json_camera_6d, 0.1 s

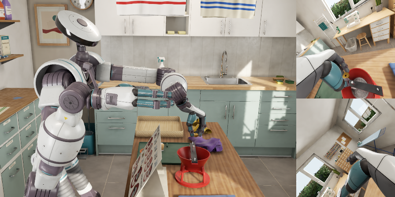R 25 -16 907, 87 -6 50, 50 20 -84, 119, tips 21 -14 152, 30 130 154, 6 130 155. L 242 176 1477, -1 97 25, -86 12 -49, 17, tips 21 -39 152, 33 -77 154, 8 -76 154. Base. Camera 1612, 1 -97 -26
{"right": {"position": [0.025, -0.016, 0.907], "rotation": [0.045, -0.978, -0.204, 0.499, 0.199, -0.844], "gripper": 0.119, "thumb": [0.021, -0.014, 0.152], "index": [0.030, 0.130, 0.154], "middle": [0.006, 0.130, 0.155]}, "left": {"position": [0.242, 0.176, 1.477], "rotation": [0.508, 0.218, -0.833, -0.861, 0.122, -0.493], "gripper": 0.017, "thumb": [0.021, -0.039, 0.152], "index": [0.033, -0.077, 0.154], "middle": [0.008, -0.076, 0.154]}, "base": [0.000, 0.000, 0.000]}

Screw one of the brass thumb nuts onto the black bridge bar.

{"right": {"position": [0.024, -0.015, 0.907], "rotation": [0.045, -0.978, -0.205, 0.499, 0.200, -0.843], "gripper": 0.119, "thumb": [0.021, -0.014, 0.152], "index": [0.030, 0.130, 0.154], "middle": [0.006, 0.130, 0.155]}, "left": {"position": [0.234, 0.186, 1.423], "rotation": [0.669, 0.199, -0.716, -0.743, 0.170, -0.647], "gripper": 0.002, "thumb": [0.022, -0.050, 0.149], "index": [0.032, -0.070, 0.152], "middle": [0.009, -0.071, 0.152]}, "base": [0.000, 0.000, 0.000]}
